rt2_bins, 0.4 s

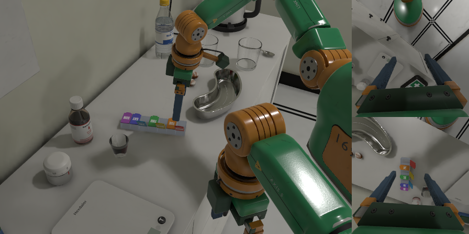R 269 -410 131, 3 -14 -99, 47 87 -11, 80. L 329 -4 196, 0 0 -100, 0 100 0, 80. Camera 514 243 699, -25 -71 -66, -95 32 3

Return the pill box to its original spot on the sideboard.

1 128 128 128 128 128 128 0 128 128 128 128 128 128 0
